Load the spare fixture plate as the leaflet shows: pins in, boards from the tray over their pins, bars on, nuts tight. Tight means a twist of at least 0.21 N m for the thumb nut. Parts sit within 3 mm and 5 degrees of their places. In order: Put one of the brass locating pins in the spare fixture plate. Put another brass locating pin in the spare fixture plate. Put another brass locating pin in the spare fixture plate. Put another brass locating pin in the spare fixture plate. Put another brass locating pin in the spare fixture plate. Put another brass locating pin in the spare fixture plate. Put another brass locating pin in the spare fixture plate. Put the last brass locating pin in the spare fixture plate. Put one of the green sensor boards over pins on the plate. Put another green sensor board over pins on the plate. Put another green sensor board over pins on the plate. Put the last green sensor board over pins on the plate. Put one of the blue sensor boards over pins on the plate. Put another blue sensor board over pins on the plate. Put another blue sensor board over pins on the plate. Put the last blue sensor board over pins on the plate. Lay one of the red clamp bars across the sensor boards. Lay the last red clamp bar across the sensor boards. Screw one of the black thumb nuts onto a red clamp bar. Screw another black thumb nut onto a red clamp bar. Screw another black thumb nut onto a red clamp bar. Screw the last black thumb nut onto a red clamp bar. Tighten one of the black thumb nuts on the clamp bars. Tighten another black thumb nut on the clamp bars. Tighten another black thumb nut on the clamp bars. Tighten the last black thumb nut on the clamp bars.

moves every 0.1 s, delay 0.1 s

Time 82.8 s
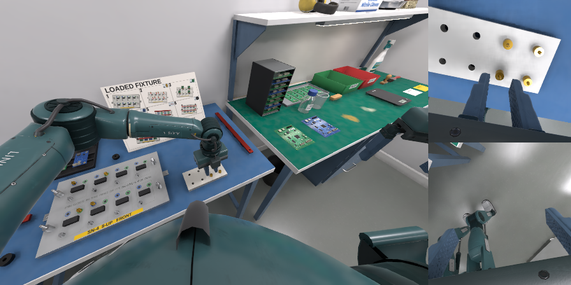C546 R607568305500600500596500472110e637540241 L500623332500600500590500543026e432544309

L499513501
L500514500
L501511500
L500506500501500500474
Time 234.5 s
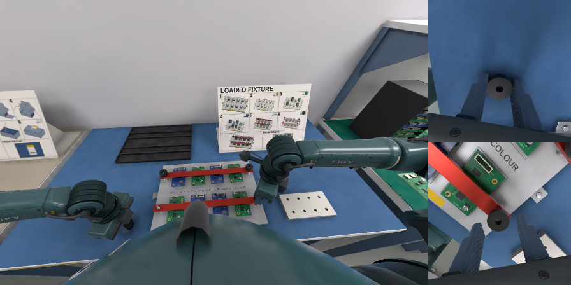C546 R540615306500600500545500589040e615554297 L432633287500600500510500599029e372545258

hold
L501498500
L502490501500496500500e499494500
L503482502500490500500e499490500
L508478504499476500500e501493504
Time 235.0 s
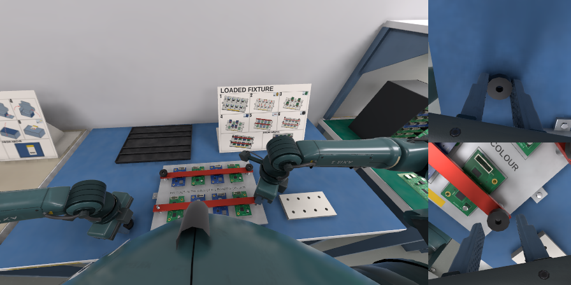C546 R540615306500600500545500589040e615554297 L433631287500600501508499600028e372544258

L514478506499463500500
L517482507500457500500
L517485507501455500500
L516487507500454500500e506499516
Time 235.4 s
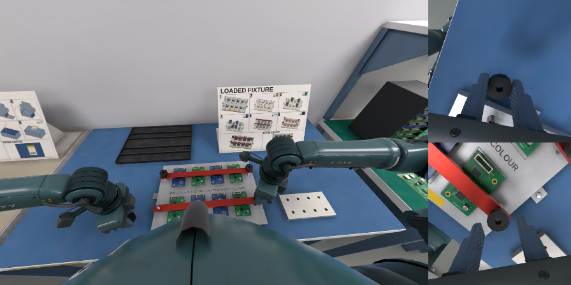C546 R540615306500600500545500589040e615555297 L438623290500600500460500591028e373542261

L516489507500453500500e509498519
L517490508500453500500
L517491508500454500500
L516493507500454500500
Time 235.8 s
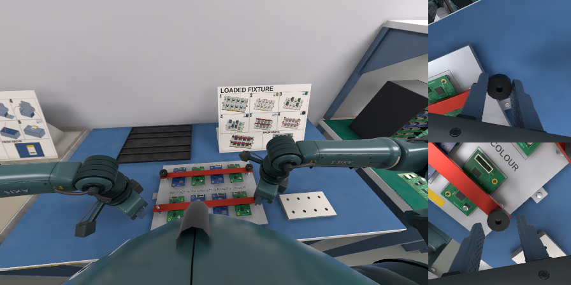C546 R540615306500600500545500589040e615554297 L445617293500600500410500543028e377542269

L517494508501454500500
L517496508500455500500e512502518
L515498507500457500500
L511503505500467500500
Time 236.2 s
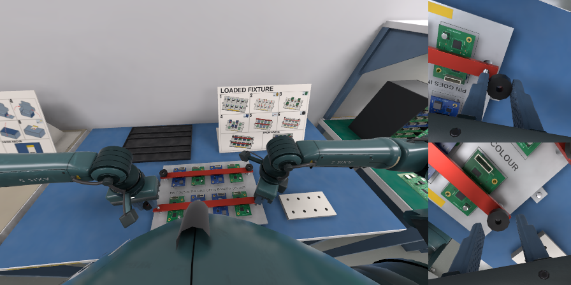C546 R540615306500600500545500589040e615554297 L452615296500600500401500484028e382544277

L507508503500479500500
L504506502501490500500
hold
L500500500500500500500
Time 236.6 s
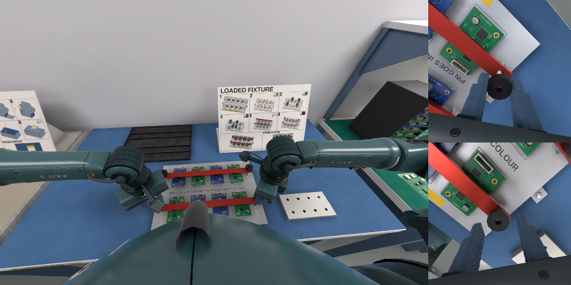C546 R540615306500600500545500589040e615554297 L456617298500600500417500444028e384547280

hold
L500500500
L500503499
L501505499500500499500
L501506499
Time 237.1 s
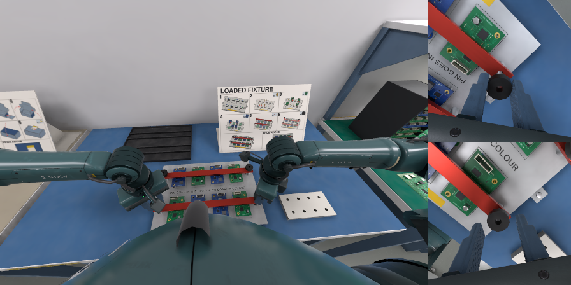C546 R540615306500600500545500589040e615554297 L456617298500600500418500443028e384547280

L500505500
L500505500
L500504500
hold
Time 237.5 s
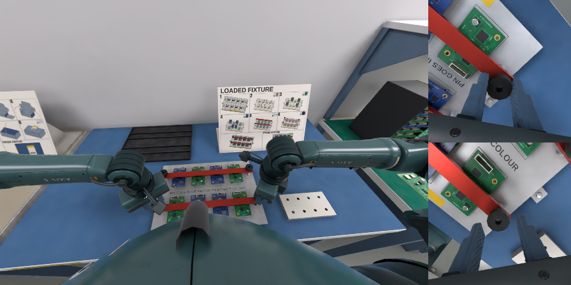C546 R540615306500600500545500589040e615554297 L457620298501600500418501443028e384548280

hold
hold
L500501500
L500502500
L500503500
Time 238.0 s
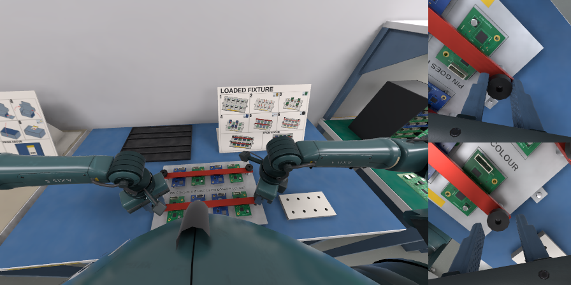C546 R540615306500600500545500589040e615554297 L457620298501600500418501443028e385549280

L500502500500503500500
L499501500500523500500
L499501500500544500500e503492504
L499501500500553500500
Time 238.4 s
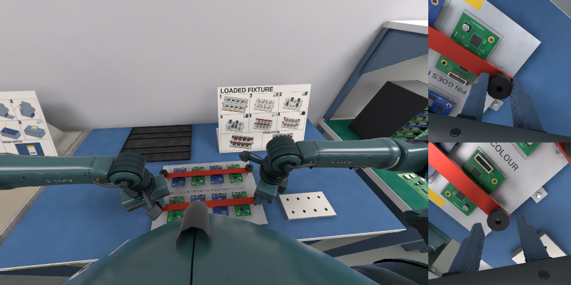C546 R540615306500600500545500589040e615554297 L457621298501600500407501464028e385549280

L500501500500555500500
L500501500500555500500e503491505
L500501500500555500500
L500501500500555500500
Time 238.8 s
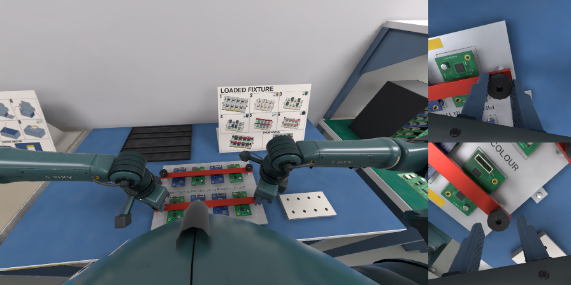C546 R540615306500600500545500589040e615554297 L457621298501600499411501545028e386544283

L500501500499555500500
L500501500499556500500e503490505
L500501501500555500500
L500501501500555500500
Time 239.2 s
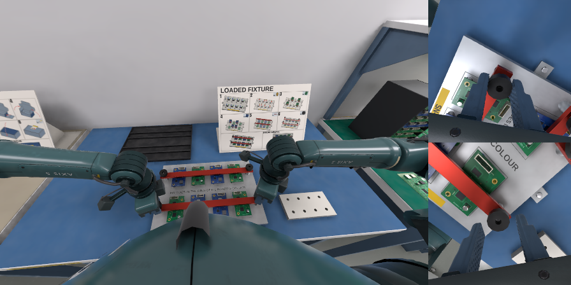C546 R540615306500600500545500589040e615554297 L456621298500600499464501593028e387541284

L500501500500555500500e503493503
L500501500500555500500
L500501500500555500500e505491504
L501501500499555500500
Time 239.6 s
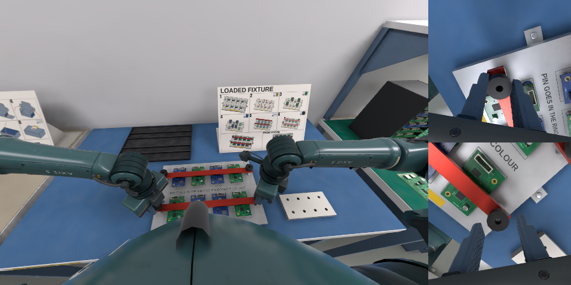C546 R540615306500600500545500589040e615554297 L456621298499600500545500590028e388538286

L501501500499555500500
L500501500500556500500e504491503
L500501501500556500500
L501501501500555500500
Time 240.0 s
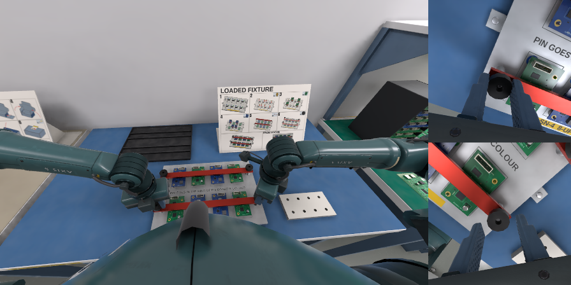C546 R540615306500600500545500589040e615554297 L456621298499600501599501516027e390534287

L501501501500555500500
L501501500499555500500e499499500
L501501500499555500500
L501501500500555500500
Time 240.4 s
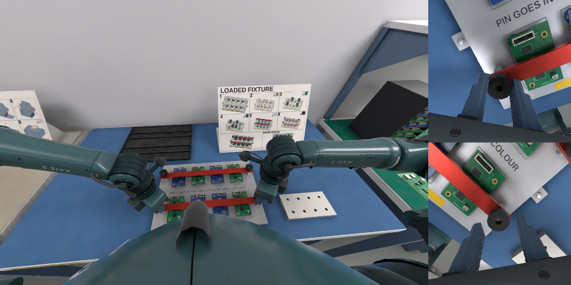C546 R540615306500600500545500589040e615554297 L456621298500600501578501438027e391531288

L501501500500552500500
L501501500500532500500
L501501500500511500500
hold
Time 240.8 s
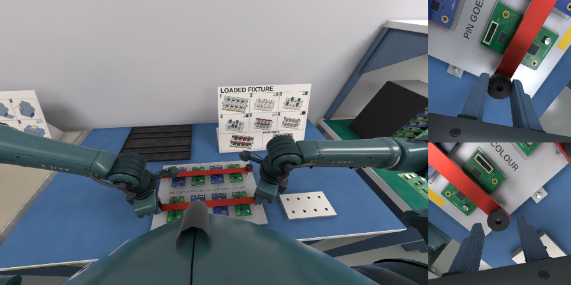C546 R540615306500600500545500589040e615554297 L456621298500600501531501405027e391529288

hold
L501501500500499500514
L501501500500499500508
hold
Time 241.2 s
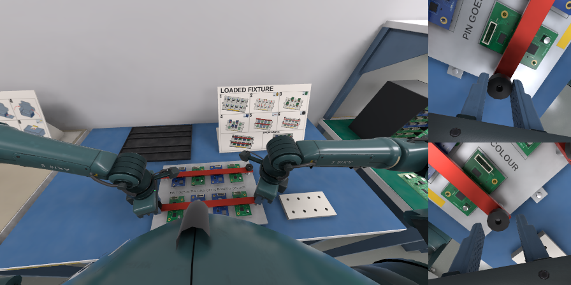C546 R540615306500600500545500589040e615554297 L456621298500600501529501404028e391529288

hold
L500499500500496500500
L500499500500476500500
L500499500500453500500
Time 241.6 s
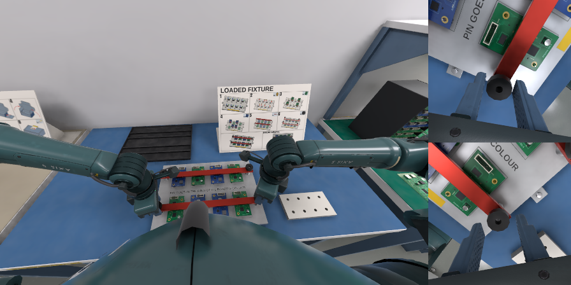C546 R540615306500600500545500589040e615554297 L457621298500600501532501405035e391529288

L499500500500443500500e495508497
L499500501500442500500
L500500501500442500500
L500500500500442500500e496509497
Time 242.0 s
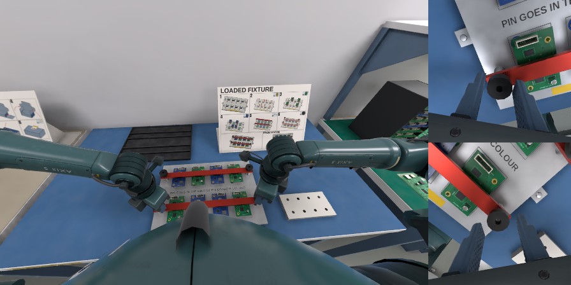C546 R540615306500600500545500589040e615554297 L456621298500600501589501455035e390533287

L500500500501441500500
L500500499501442500500
L499500499500442500500e497508497
L500500500500442500500
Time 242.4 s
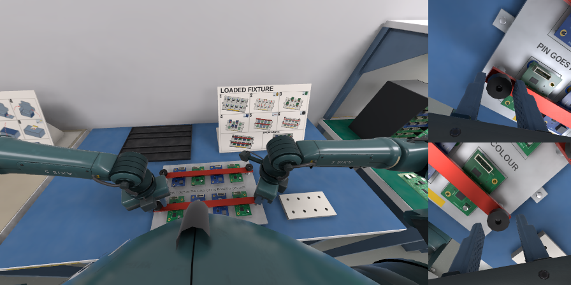C546 R540615306500600500545500589040e615554297 L456621298499600501591501541035e388538286

L500500500500441500500
L500501500500441500500e497507497
L500501500500442500500
L501500500501442500500
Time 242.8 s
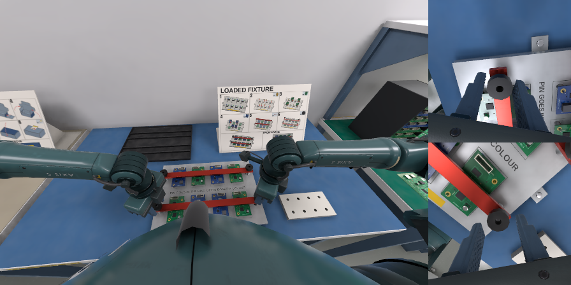C546 R540615306500600500545500589040e615554297 L456621298499600499515501599035e387541284

L500500500501442500500
L500500500500442500500e499507497
L500500500500442500500
L500500500500442500500
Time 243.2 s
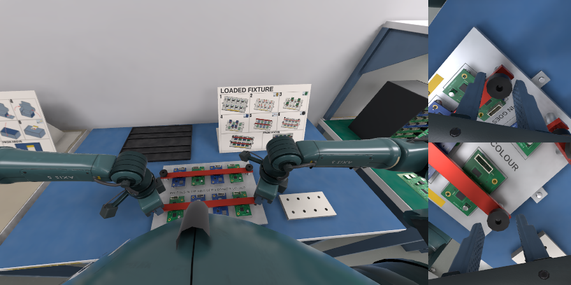C546 R540615306500600500545500589040e615554297 L457621298500600499433501574035e386545283

L500500500500442500500
L500500500500442500500e499506497
L500500500500442501500
L500500500500442501500
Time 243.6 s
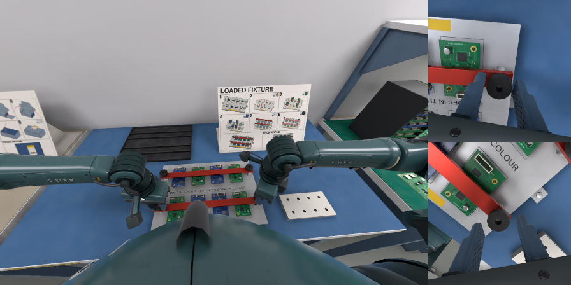C546 R540615306500600500545500589040e615554297 L457621298501600499400501506035e385549281

L500500500500442500500
L500500500501442500500e498507496
L500500500501442500500
L500500500500446500500
